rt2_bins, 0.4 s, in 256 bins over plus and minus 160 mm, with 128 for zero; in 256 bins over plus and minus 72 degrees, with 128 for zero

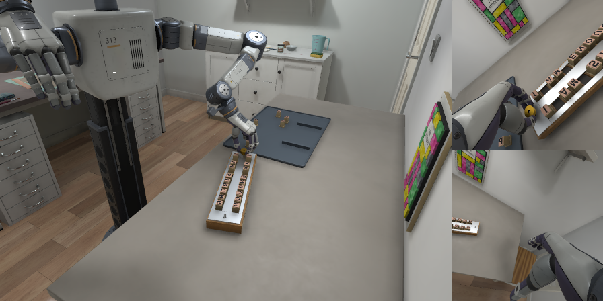R 469 -328 1261, 0 0 -100, 100 0 0, 96, tips 15 -12 123, 21 106 124, 4 106 125, -13 107 122, -28 104 102. L 479 212 915, 0 0 -100, -93 -36 0, 19, tips 16 -31 124, 24 -64 125, 6 -65 126, -10 -40 63, -21 -39 57. Base. Camera 1046 -487 1434, -59 63 -50, 73 69 1

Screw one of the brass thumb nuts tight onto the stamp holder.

0 128 128 128 128 128 128 0 128 128 128 128 128 128 128 128 128 128 128 128 128 128 128 128 128 128 128 128 143 179 128 141 130 128 121 129 128 120 130 128 128 129 128 128 129 128 128 128
